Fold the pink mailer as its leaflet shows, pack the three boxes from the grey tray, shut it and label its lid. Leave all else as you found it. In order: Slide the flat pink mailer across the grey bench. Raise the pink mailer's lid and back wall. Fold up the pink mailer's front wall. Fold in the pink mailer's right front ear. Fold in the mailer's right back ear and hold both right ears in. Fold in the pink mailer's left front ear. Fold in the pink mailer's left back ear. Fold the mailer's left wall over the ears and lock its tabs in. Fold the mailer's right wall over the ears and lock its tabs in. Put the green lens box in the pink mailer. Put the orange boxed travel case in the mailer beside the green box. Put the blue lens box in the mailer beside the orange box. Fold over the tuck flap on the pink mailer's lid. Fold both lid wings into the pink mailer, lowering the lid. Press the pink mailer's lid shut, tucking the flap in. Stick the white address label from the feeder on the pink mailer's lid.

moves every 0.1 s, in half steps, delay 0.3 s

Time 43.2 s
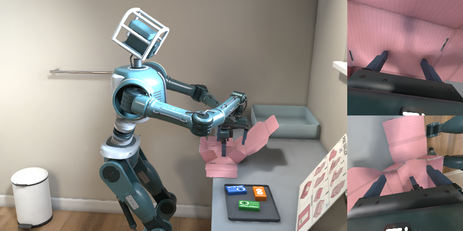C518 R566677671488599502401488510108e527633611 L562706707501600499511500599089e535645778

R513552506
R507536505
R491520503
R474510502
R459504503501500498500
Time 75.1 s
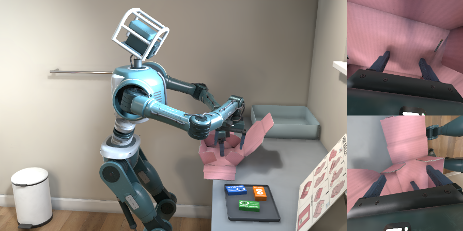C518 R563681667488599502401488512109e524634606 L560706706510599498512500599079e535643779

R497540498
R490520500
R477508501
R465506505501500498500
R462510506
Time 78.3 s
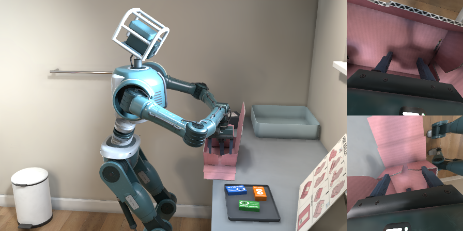C518 R555690668501600501401501513085e520640601 L560704706510600499512500599061e536642779

L467446562471498517484
L471476582466490511500
L477492593461480504500
L480500603458474501500
L481502606458472501500
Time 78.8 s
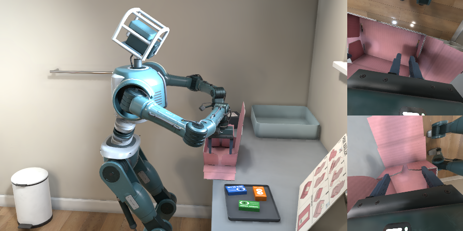C518 R555690668501600501401501513085e520640601 L554684718499598482510518598022e529634796

L476506605460474499500
L468514599462478498497
L458530597465482495500
L454546592467484495500
L463560572476488493500
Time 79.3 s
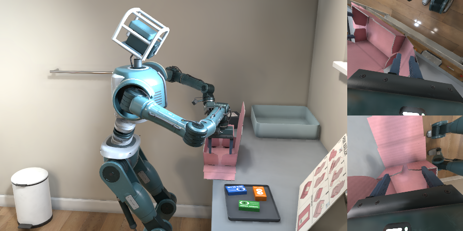C518 R555690668501600501401501513085e520640601 L548684744507585448489553584022e495626824

L475570544486492495500
L485580519494498498500
L491590506
L494602498
L496604495
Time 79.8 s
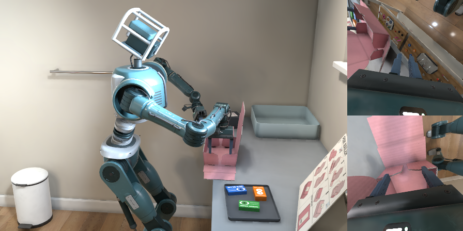C518 R555690668501600501401501513085e520640601 L538698762517571432483570569019e475614829

L498570496
L501528498
hold
hold
hold
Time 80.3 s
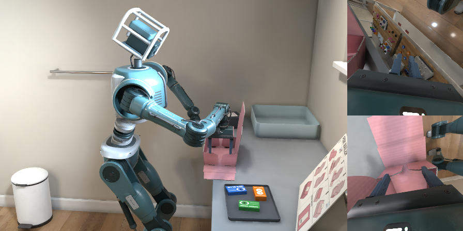C518 R555690668501600501401501513085e520640601 L537720762517571431483571569019e484626827

hold
hold
L503500499
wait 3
R494524498 L504456498500502500500
R494524498499500502497 L508412496
L515402493500504500500
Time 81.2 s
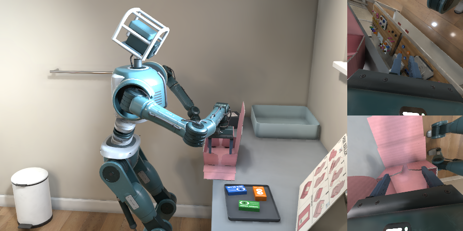C518 R555690668501600501401501513085e520640601 L537719762517571431483571569019e484626827

R491524499 L525422488499506502504
L553448486499508502500
L580468482500510500507
L598482480498510499500e568544481
L603486481501510496514
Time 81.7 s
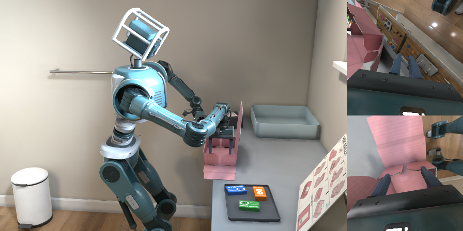C518 R554690668501600501401501513081e520640601 L540702760515571431485571569023e479618828

L593482481501510491500
L571478478503510488524
L547460464504508481500
L525442447506506473517
L509442434512504472500
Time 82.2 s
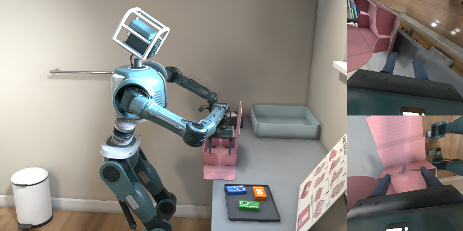C518 R554690668501600501401500513081e520640601 L563696756511571430494571570045e494627824

L504454435515502474500
L503476456510502482500
L501492484
L501500498
hold
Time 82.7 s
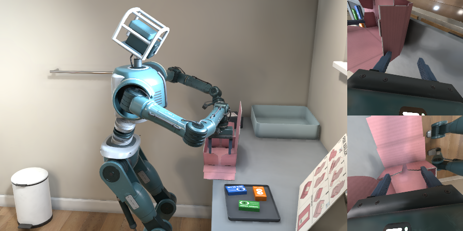C518 R554690668501600501401501513081e520640601 L569683742522573435512564576070e498627822

L500500493501500498504
L500490464510498490500
L500482432518496481506
L502486423524496475500e549504475
L504500435527496475500
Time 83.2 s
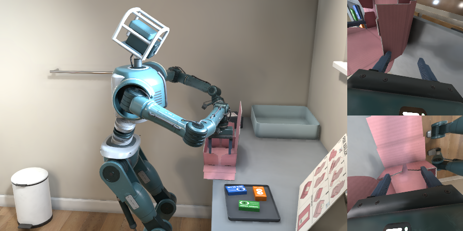C518 R554690668501600501401500513081e520640601 L569682740525573436515562577074e499627822

L504516445530494477500
L502530451532490478500
L503546461532486481500
L502556472531486483487
L502562487532488488500
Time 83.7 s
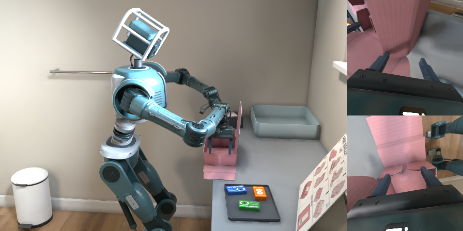C518 R554690668501600501401500513081e520640601 L569681724542578454522540589080e511629815

L502564501533490494465
L504558512528490498500e524524461
L502548518523492499461e515514474
L502528518513496499500
L503512514504498501465
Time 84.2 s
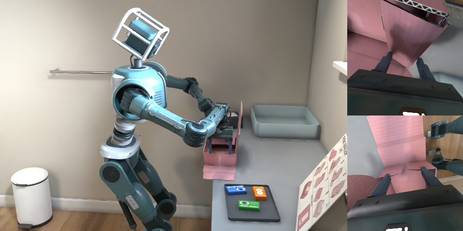C518 R554690668500600501401500513081e520640601 L569694718556581482516510598061e523640801

L502500511502500501500
L504498512502500501474
L504500512
hold
L503500502503498499500
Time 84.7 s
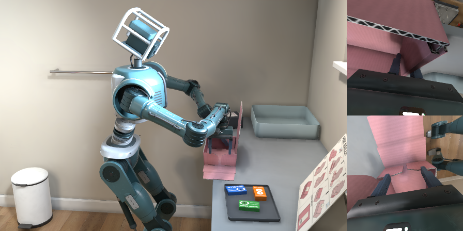C518 R554690668501600501401500513081e520640601 L569700721557582492513501599020e524641798

hold
hold
L506510502502500501507
L507520500
L506530502503500499500
L505540503502500501507
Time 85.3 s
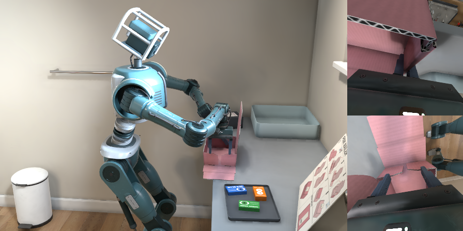C518 R554690668500600501401500513081e520640601 L569700722557582491514501599009e524641799

L504542505
L504534505502498501500
L504530505
hold
hold
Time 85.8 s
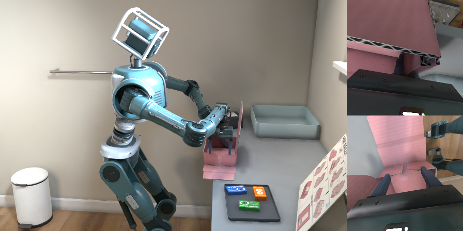C518 R554690668500600501401500513081e520640601 L570703722557582491515501599010e523642799

R495502497498502499491 L504522505
R495486489498502496482 L504516505
R497482466498504492500 L504510505
R496496446498504492507 L504506505
R495526451499502494500
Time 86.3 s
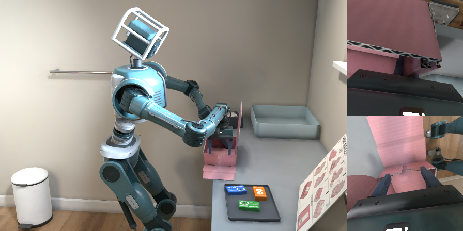C518 R553690668500600501401500513075e520640601 L570704722557582491515500599010e523643799

R498548472499500497516 L503504502
R499554497e492514497
R503548517500500500512
R507534543
R510524563500500500509
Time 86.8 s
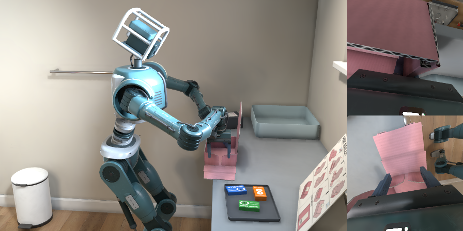C518 R552693659505600500401505515082e514641593 L570704722556582492514500599010e523643799

R512514574
R512508574500500500505
R509504569
R507502551
R504500529
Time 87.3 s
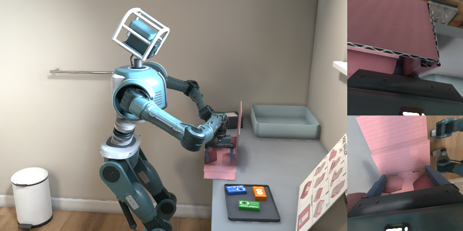C518 R555701671505600499401505515106e520645605 L571704723556582491515500599010e523642800

R501500513
hold
hold
R497492491500500500490
R494482474500500500490
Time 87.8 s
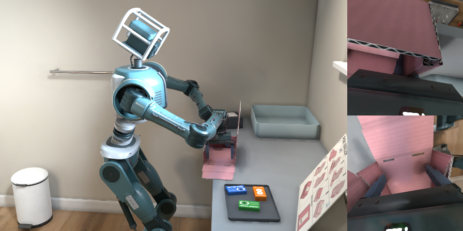C518 R556701680505600499401505515106e522646611 L570703722556582491515501599010e523642800

R494468459500500500490
R493460454
R494448452
R492442451500502500500
R491454453504506501463
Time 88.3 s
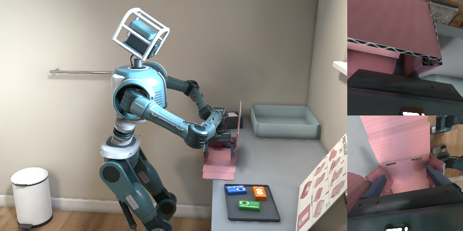C518 R555697674505600499401505515107e521644607 L570703722556582491515500599010e523642799

R489472456510514500467
R483484462518530498500
R478486468527546496500
R474488470536558498500e428506429
R473488472542566499500
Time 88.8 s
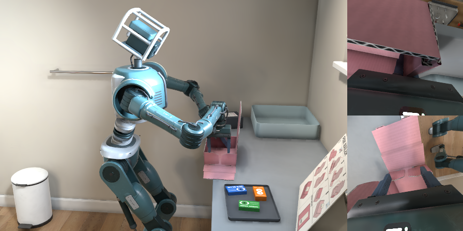C518 R552685661507600506404505526069e514640592 L570704722556582492514500599010e523643799

R470490472546572500500
R468492473545574502497
R469492471544570506500
R467494470542564509492
R464500468540562515500
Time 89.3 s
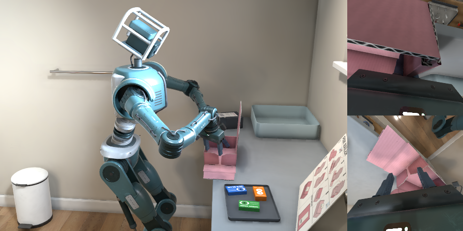C518 R545682654519593532430490571063e496641577 L570704722556582492515500599010e523642799

R458506466540560523485
R454518464545560531500
R451528462546562536480
R451538462544558538500
R457544468541550533490
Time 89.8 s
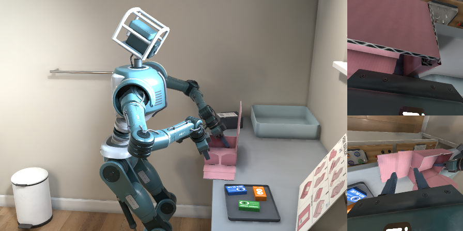C518 R535682646531581550482454587040e470635564 L570704722556582491515500599010e523642799

R468552476527536524500
R476560486517522514500
R486572495509510508500
R493588500503504502500
R497604505
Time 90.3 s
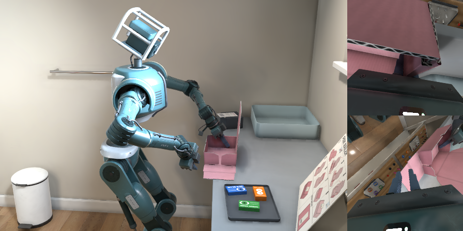C518 R524694638535571561532430564020e453621560 L570704722556582492515500599010e523642799

R495608507
R498572503
R500528500
hold
hold
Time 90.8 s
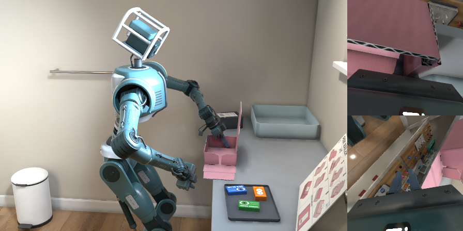C518 R522718638535570562535429561020e457635562 L570704722556582492515500599010e523642799

hold
hold
R498498499
R498496499
R500498500
hold
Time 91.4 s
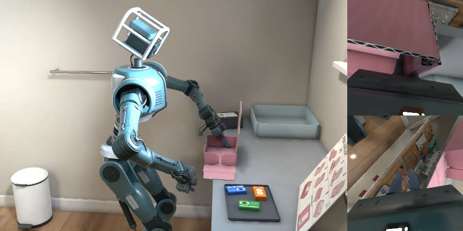C518 R522719638535570562535429561020e457637563 L570704722556582492515500599010e523642799

hold
R534506497e521514505
R567510495
R571502493
R549484492
R527454496500498500500
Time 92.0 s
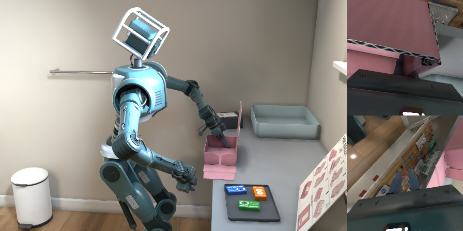C518 R524719638535570562535429561020e458637563 L570704722556582492515500599010e523642799

R512428501500496500500
R505416506500492500500
R513418506500488500507
R541436504500488500500
R572452498499490497520
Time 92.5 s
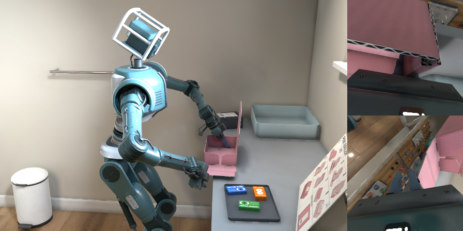C518 R535712637534570562534429561020e462638564 L570704722556582492514500599010e523642799

R587466497497490493500
R582472501493488488528
R561458520489490480500
R541442543485492475517
R527442562481494475500
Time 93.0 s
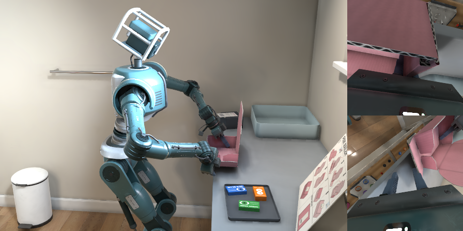C518 R547696637530570564527429565044e468638564 L571704723556583493513500599010e523643799

R522456564479498478500e546502514
R513474541486500485500
hold
hold
R500502500
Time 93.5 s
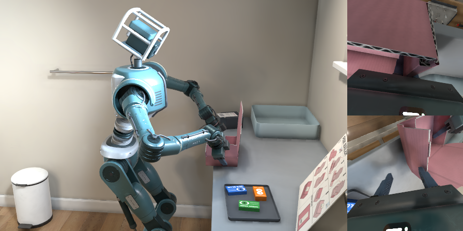C518 R558684648539573556509436576069e480640568 L571704723556582493513500599010e523643799

hold
hold
hold
R499504502
hold
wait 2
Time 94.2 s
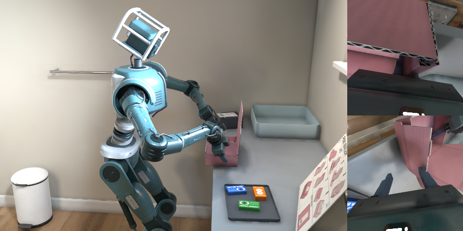C518 R559682650541573555507437578069e481640569 L571704723556582492514500599010e523643799

R510490531490502493504
R520480560482502488508
R526482569475502483500
R522494556471504485504
R518506548469506486500
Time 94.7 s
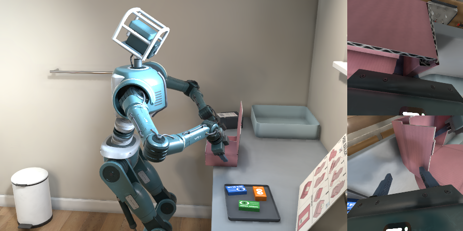C518 R560681654543574551506441580077e483641570 L571704722556582492514500599010e523642799

R517514546470508487500
R513528541469508489500
R511538534470510491497
R507548525469510496500
R504556515470510498483e536518556
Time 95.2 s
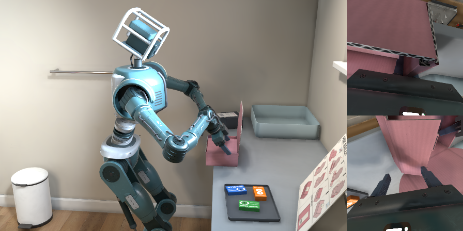C518 R565682668555578529504462593081e500648583 L571704723556582493513500599010e523643799

R501558503470510501500
R497556493472510502475
R496548488476508503500
R497540483482506505466
R499522484491502503500
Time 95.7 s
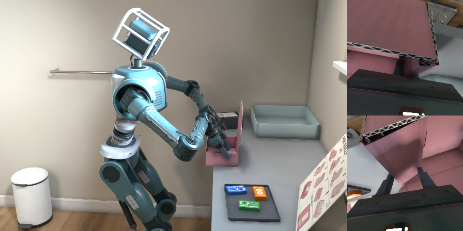C518 R566694672559581502512488599060e511654598 L571704723556582493513500599010e524643799

R499508487496500502471
R498500492
R500500490497500501490
R499500494497500501491
R501500498497502501486
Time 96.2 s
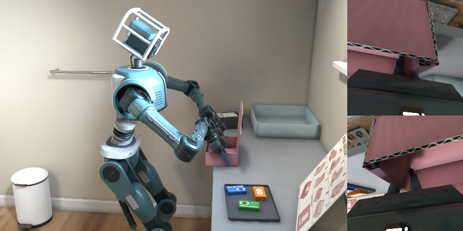C518 R565700669557582492515499599022e512656602 L571704722556582492514500599010e524643799

hold
R502500501
hold
hold
R502510501502500501507
R502520501
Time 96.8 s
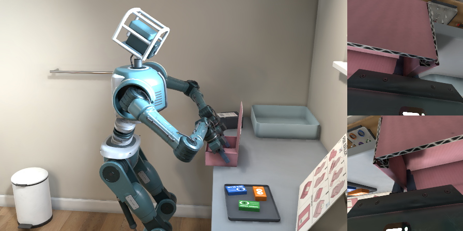C518 R565700668557582491515500599009e511656601 L571704723556582492514500599010e523643799

R500530500
R501540498500502500507
R499540497500502500507
R499532497e496506502
R499530497500502500500
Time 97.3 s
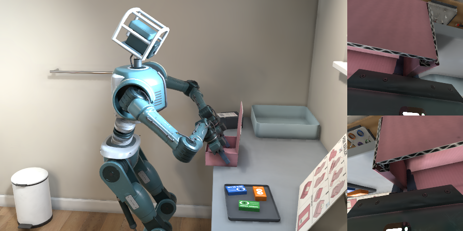C518 R565702668557582492514500599010e511656600 L571704723556582492514500599010e523643799

hold
hold
hold
R502512497 L502500494
R502500497 L505496493
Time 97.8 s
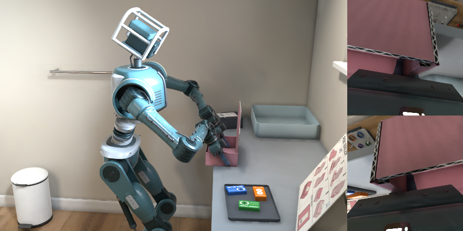C518 R565704668556582492515500599010e510656600 L571704723556582492513500599010e523642799

R506496495 L513496487
R512496493 L522496481499498497500
R521498490 L534498475
R530500489 L545498470500496500500e530498460
R540500484503494499500 L558498462500494500500e537498450
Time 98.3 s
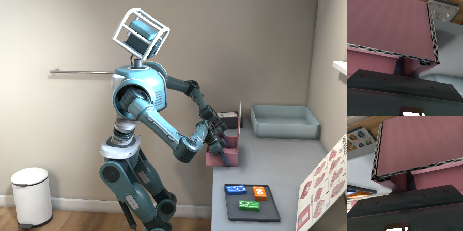C518 R565703666556582491516500599009e510656600 L572703721557582492515500599010e524643799

R547500481 L567500456501492498500e540500438
R556500478 L577500448503490499507e541506426
R565500476502490497500 L581500446502490497507e538508419
R577500473502488497507 L556500461502490497507
R576500474505486496518 L523502477505492496516
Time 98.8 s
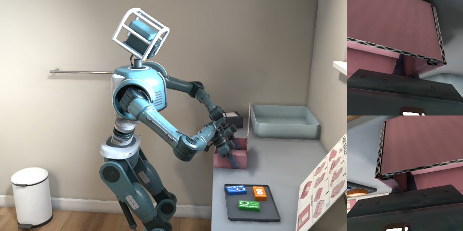C518 R575703659555583489517501599010e511654598 L585703714556582491514501599011e530642790

R551498482
R522500489 L502500497502498497500
R504500498
hold
hold
